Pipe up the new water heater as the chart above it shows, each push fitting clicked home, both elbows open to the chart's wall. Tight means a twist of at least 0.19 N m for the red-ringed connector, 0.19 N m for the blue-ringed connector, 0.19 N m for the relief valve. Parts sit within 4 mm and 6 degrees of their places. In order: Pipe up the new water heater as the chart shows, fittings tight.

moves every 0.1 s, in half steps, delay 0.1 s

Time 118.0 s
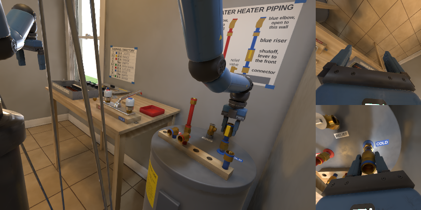C517 R593572406500600500578500438039e533499355 L344529435495599511400494506094e377505363

hold
hold
hold
hold
hold
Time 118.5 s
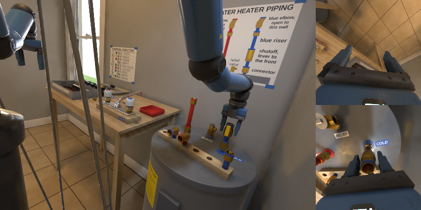C517 R593572406500600500578500438052e533499355 L343529435495599511400494506094e377505363

hold
R500468498
R500438498500498500496
R499436496500484500500
R496450491500464500500
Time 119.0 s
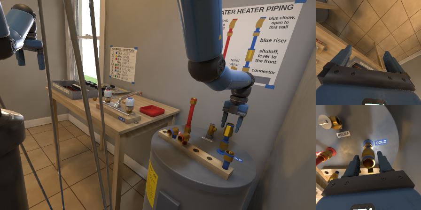C517 R594563406500600500580500439052e532499354 L344529435495599511400494506094e377505363

R489462476500434500500
R483472463498410500500
R481484455498400500500
R481492453500396500500
R478498451500394502500
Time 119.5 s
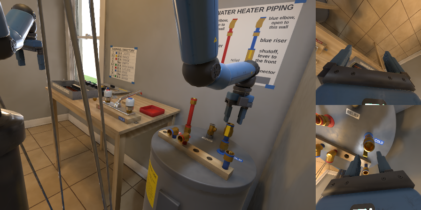C517 R590555397501600500600499509048e526504347 L344529435495599511400494506094e377505363

R479502453498394502500
R481506457498396500500
R481510457500396500500
R481512457500396500500
R483512456500394500500
